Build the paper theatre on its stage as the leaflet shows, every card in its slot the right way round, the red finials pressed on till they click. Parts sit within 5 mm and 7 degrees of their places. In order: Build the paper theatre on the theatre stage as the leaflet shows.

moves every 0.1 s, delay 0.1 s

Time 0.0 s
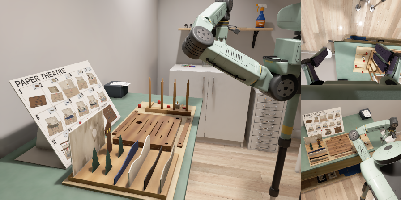C518 R586538540500600500481500402120e544516470

hold
B500502500
B500507498
B501514496
B502522495
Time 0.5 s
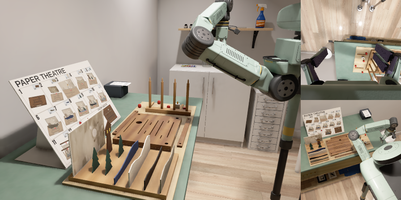C518 R586538538500600500480500402120e543516468

B502528494
B502533492
B503537490
B503540490
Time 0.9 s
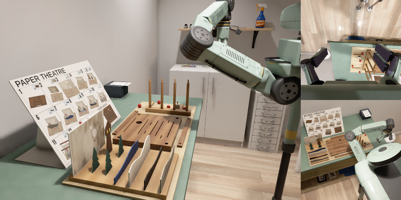C518 R584538527500600500478500402120e540515458

B503542490
B503542490
B503541490
B503538491
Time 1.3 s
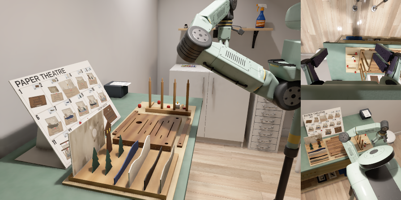C518 R581538513500600500476500403120e535516445

B502535491
B502530492
B502524494
B501517496
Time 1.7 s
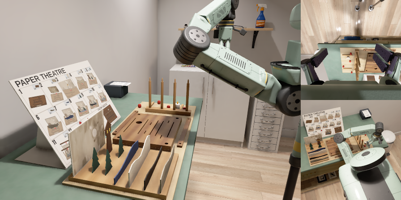C518 R579538503500600500473500404120e532516436

B501510498
hold
hold
hold
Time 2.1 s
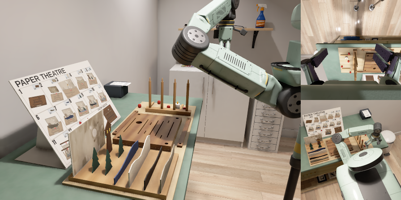C518 R578538501500600500473500404120e531516434

hold
hold
hold
R493501495500497500460
R484502488500494500460
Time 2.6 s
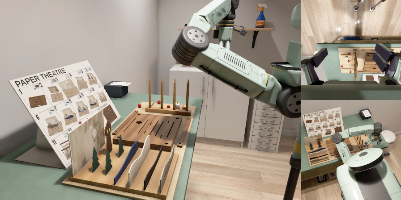C518 R578538501500600500473500404120e531516433

R472504479500491500460e497503462
R464505473500488500460e501500448
R459505468500485500460e503503444
R456506467500484500460e509501442
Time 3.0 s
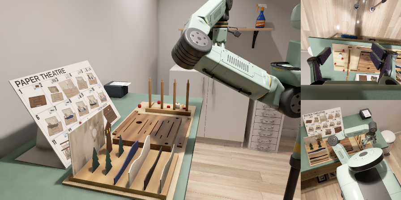C518 R566540491500600501488501401097e531517414

R454506466499484500460e511503446
R455506466499484500460e515501449
R454506466500483501460e518500452
R454506466500483501460e519501457
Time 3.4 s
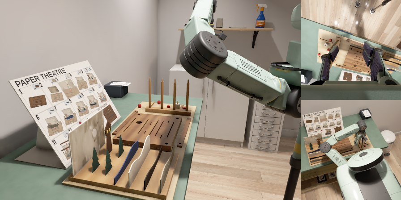C518 R548542477501600501511500401061e537518392

R455506466500484501460e522497461
R454507466499484500463e521497467
R455506466499484501500
R455506466499484501500
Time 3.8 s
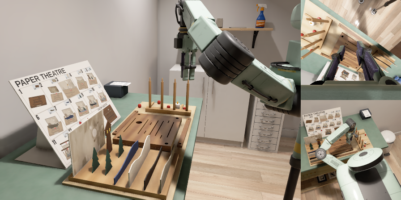C518 R529545462501600500535500406024e545519378

R454506466500484501500
R454507466500483500500e513498485
R455507467500483501500e515490488
R454506466499483501500e511492492
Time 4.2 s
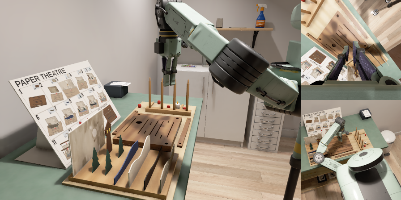C518 R510548447501600501556500417010e550519372

R454506467499484501500
R453507466499484501500
R455506467500484501500
R454506467500484501500
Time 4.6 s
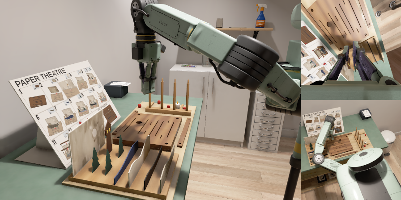C518 R492550432501600500574500432010e550520371

R454506467500484501500
R453507467499483501500
R454507467499483501500
R454506468499484501500
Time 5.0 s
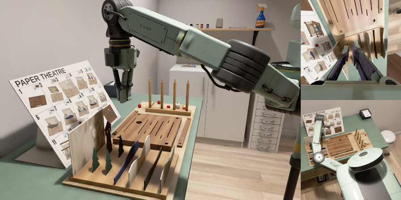C518 R473553418501600500587499452010e545522376

R457506470499485501500
R461507474499487502500
R473509483499491502500
R484510491500495501500
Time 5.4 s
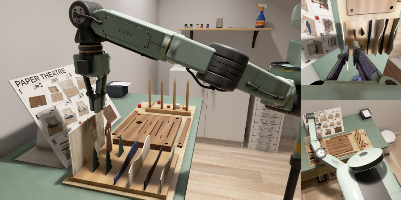C518 R457556405501600500595499470010e539524384

R493507497500498501500
R497503500
hold
hold
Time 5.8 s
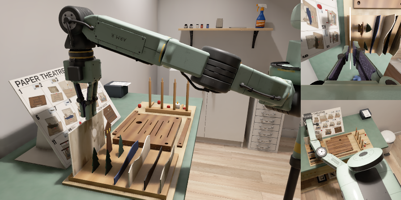C518 R454558403500600500596500473010e538525385

hold
hold
hold
R500510501
R499522501
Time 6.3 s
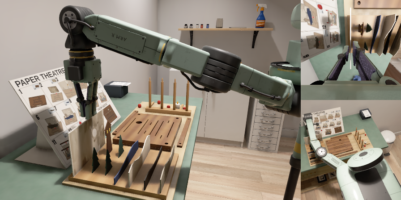C518 R454558403500600500596500473010e538526384

R499535500
R499540500
R500540500
R500534500
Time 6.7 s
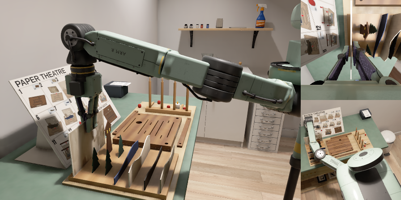C518 R454573403500600500596500473010e539533379

R500524500
R500515500
R500507500
R500502500
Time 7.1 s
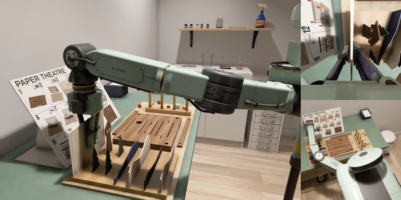C518 R454582404500600500596500473010e539536377

hold
hold
R500500500499500500490
hold
R500500500500500500500
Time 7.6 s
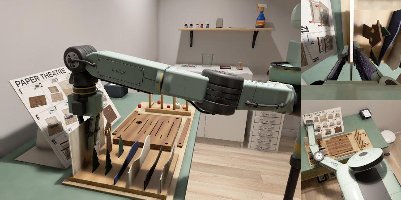C518 R454582403500600499596500473007e539536377

hold
hold
hold
R500495500
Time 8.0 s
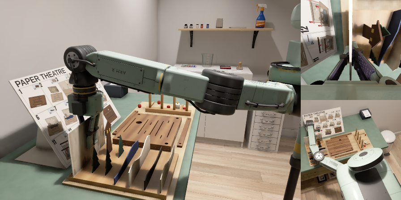C518 R454582403500600500596500473002e539536377

R500488500
R500479502
R502474504
R506476512
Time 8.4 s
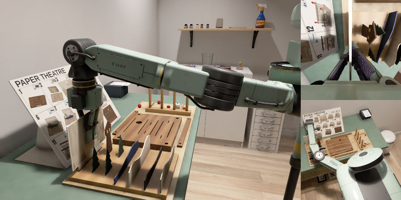C518 R454575404500600500596500473002e539533379

R511485524
R516495536
R519499543
R521501547
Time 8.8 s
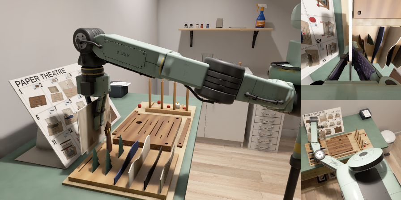C518 R460571417500600499596500473002e539530379

R522501549
R521501548
R522501549
R522501548
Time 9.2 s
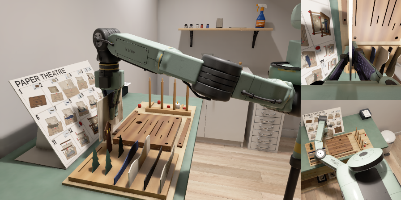C518 R468571437500600499596500473002e538529383

R522501550
R520501546
R518502541
R514505530
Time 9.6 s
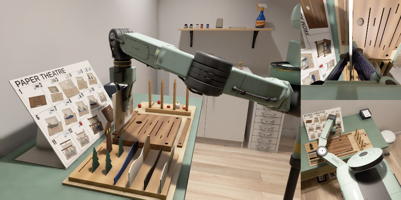C518 R476572457500600499596500473002e534528390

R509509520
R504508509
R501504503
hold
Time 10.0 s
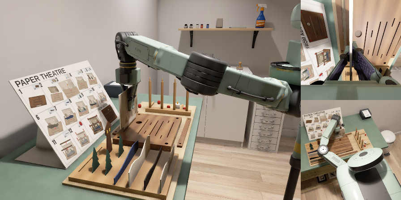C518 R479575462500600500596500473002e533529392

R500500500
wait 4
R500503499
R500507499
R500510499
R500509500
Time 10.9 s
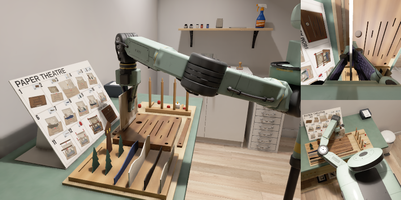C518 R479577462500600500596500473002e533530391

R500508500
R500507500
R500505500
hold
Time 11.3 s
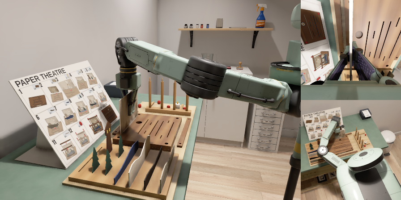C518 R479580462500600500596500473002e533531391

hold
R500500500500500500532
hold
hold
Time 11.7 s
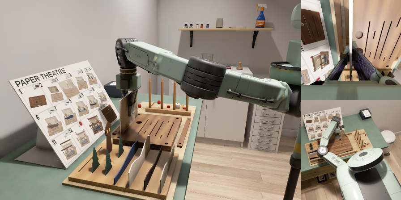C518 R479580462500600500596500473005e533531391

hold
hold
hold
hold
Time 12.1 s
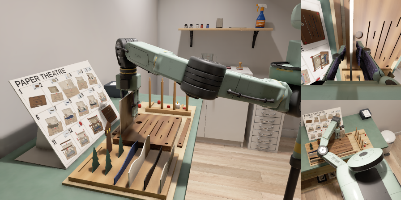C518 R479580462500600500596500473038e533531391

hold
R501499501
R503495507501498500500
R505489516501495500500
R509481528502492500500
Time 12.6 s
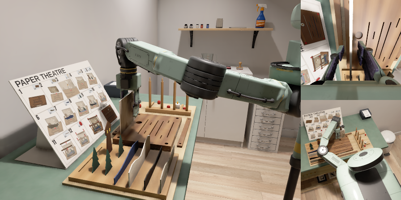C518 R479579464500600501597500475038e532530392

R513474538502489500500
R516471544503487500500
R518469546503487500500
R519469546504487499500
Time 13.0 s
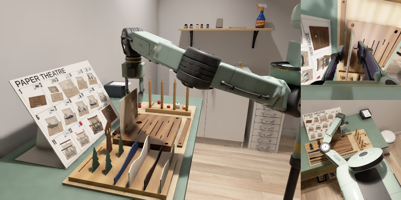C518 R485568480500600504600501491038e530524403

R521468546504486500500
R523468545504486500500
R525470544503486500500
R529476543504486501500e500493528
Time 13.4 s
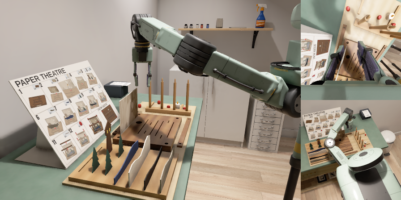C518 R493555499499600509599500511038e531516416

R533484542504486501500e500498524
R537497538504486501500e499500518
R538510533503486501500e496508514
R538525525503487501500e493514506
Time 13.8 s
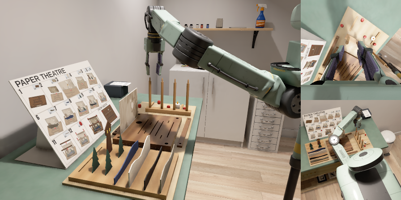C518 R507550516495599513595501531038e530517424

R540536518503487501500e493516502
R541540510503488501500e491522498
R540539504503489501500e491522496
R537540500503490500500
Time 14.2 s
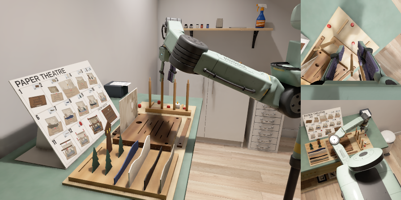C518 R523565523491598515588501547038e527525425

R530537496502491500500
R518529496501494500500
R509521498
R503511499
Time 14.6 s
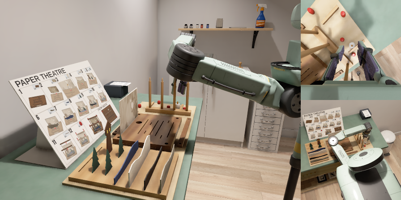C518 R534578522488598516582501557038e526528423

hold
R500500500
hold
hold
hold
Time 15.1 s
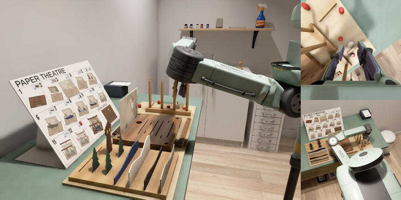C518 R534580522488598516582501557038e525528423

hold
R500508500501500500500
R499517501
R499522501
R500522501
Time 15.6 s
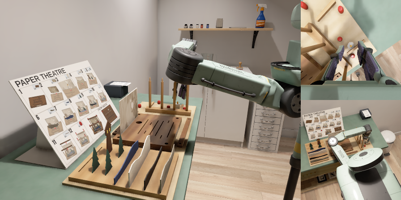C518 R534585522488598517582500557038e525531423

R501518500
R500512500
hold
R500502500
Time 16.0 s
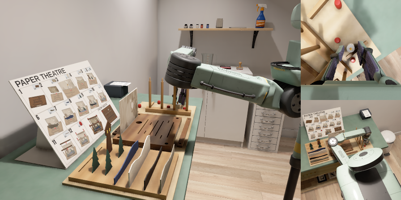C518 R534591522488598517583500556038e524533423

R500500500
hold
R500500500500500500477
hold
hold
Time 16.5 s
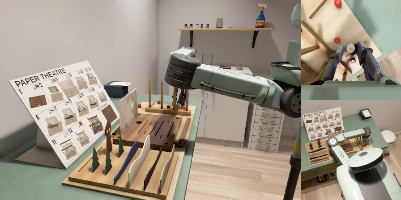C518 R534591522488598517582500557035e524533423

hold
hold
hold
R500498500
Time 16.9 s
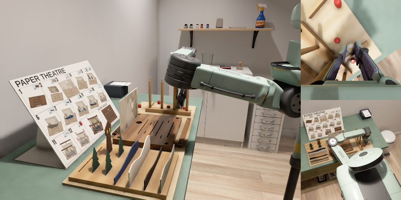C518 R534591522488598517582500557022e524533423

R500489500
R499477499500500500490
R498464498
R496453496500499500500
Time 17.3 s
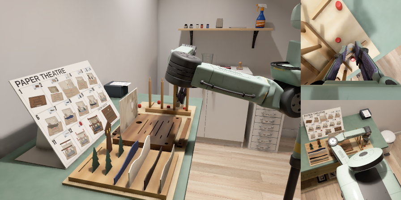C518 R534585522488598517582500557022e525529422

R492450490500498500500
R487451485500497500500e507484488
R484453482500497500500
R482453480499496500500
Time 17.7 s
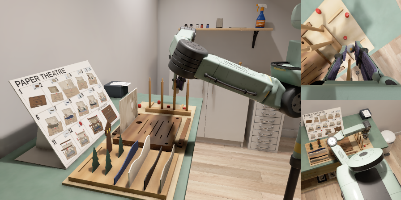C518 R530565517487598518581500559022e528522418

R481459479499496500500
R480469477500496500500
R475486471500495500500
R469502465500493500500
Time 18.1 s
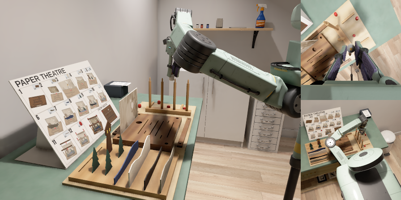C518 R522549508487598517577500563022e531518410

R467517463499493500500
R469524464499493500500
R470528466499493500500
R469529465500493500500
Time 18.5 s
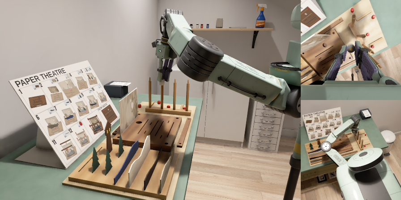C518 R510556493485598515570500571022e533524397

R470529465500494500500
R470529465500494501500e505522472
R471528466500494501500e505521476
R471529466500494500500
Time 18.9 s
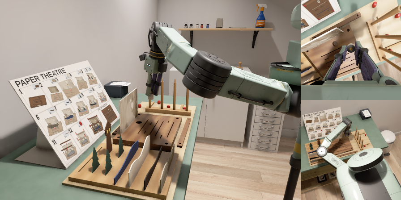C518 R497568478484598514564500577022e535533385

R475530471500495500500
R482529480500496500500
R491524489
R497517496
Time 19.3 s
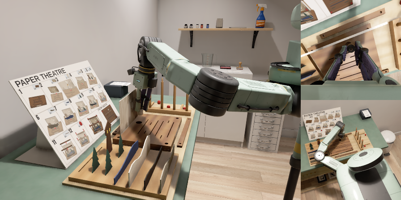C518 R488580467484598513559499581022e537539379

R500509499
R500503500
hold
hold
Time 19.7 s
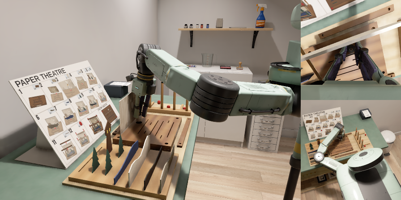C518 R488584466483598513558500581022e537540379

R500504500499499500500
R500508501
R501510501
R501509500
R500508499
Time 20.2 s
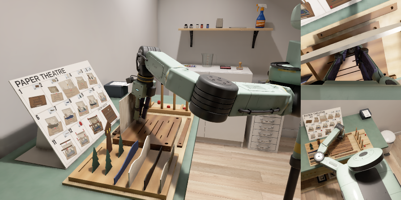C518 R488587467483598511558500582022e537542379

R499507500
R500504500
hold
hold
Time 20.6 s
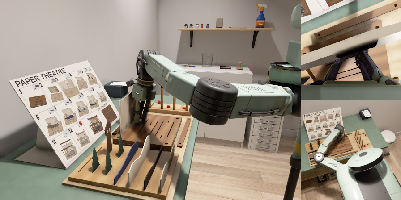C518 R488589467483598512558500582022e537542378

hold
R500500500500500500514
R500500500500500500509
hold
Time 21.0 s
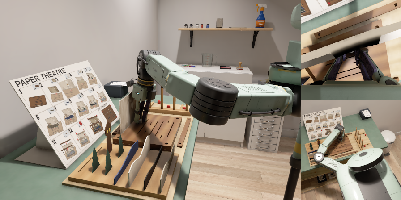C518 R488589467483598512558500582026e537542378

hold
R500499500
R500491500
R500481500
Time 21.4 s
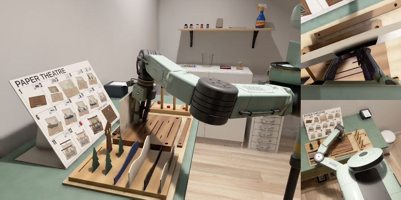C518 R488588467483598512558500582031e537542379

R500473497500502500500
R500471493500504500500
R500479483499508499500
R501488473498513498500
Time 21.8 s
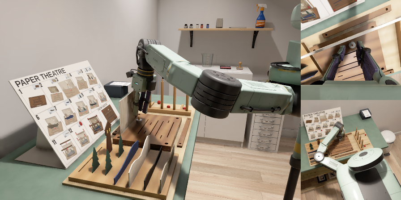C518 R488578463484598512563501578031e538537377

R501495465498516497500
R501496460498518497500
R502496459497520498500
R502496459497520498500e514509481
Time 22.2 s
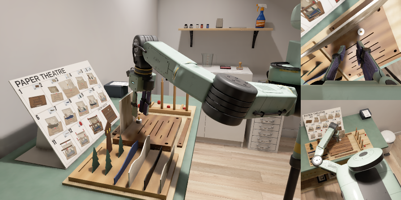C518 R489575447490599512580501559031e545540368

R502497460497519498500e515502483
R501496458497520498500e519490483
R501496458496520498500e522483483
R502496459496520499500e522482485
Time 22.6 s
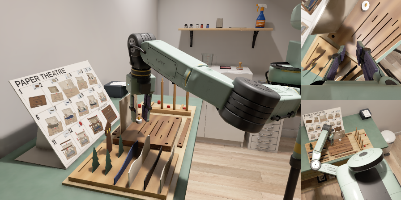C518 R490574430496599510594500535031e553537361

R502497459496519499500e519488487
R501496459497519499500e519489488
R501498458496520499500e520487489
R501500459496520500500
